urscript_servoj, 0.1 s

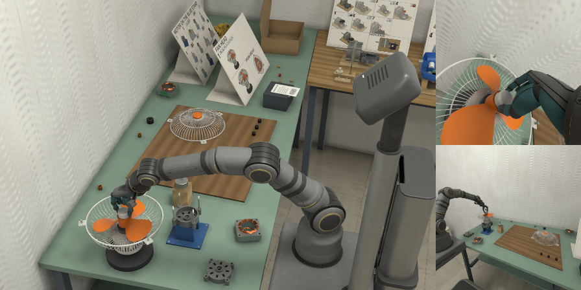R joints -27 37 -25 77 -3 36 30, 636 71 183, 0 1 -100, 96 -29 0, 15, tips 10 21 104, 15 59 105, 6 38 53. Torso joints 534. Base. Camera 58 1155 1297, 21 -78 -59, -97 -25 -1
servoj([-0.4790, 0.6423, -0.4385, 1.3355, -0.0478, 0.6229, 0.5294])
rq_move(208)
set_thumb([0.010, 0.021, 0.104])
set_index([0.015, 0.059, 0.105])
set_middle([0.006, 0.038, 0.053])
set_torso([0.534])
set_base([0.000, 0.000, 0.0000])

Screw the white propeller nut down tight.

servoj([-0.4834, 0.6425, -0.4446, 1.3351, -0.0499, 0.6285, 0.5376])
rq_move(255)
set_thumb([0.021, 0.051, 0.091])
set_index([0.018, 0.027, 0.092])
set_middle([0.006, 0.037, 0.053])
set_base([0.000, 0.000, 0.0003])
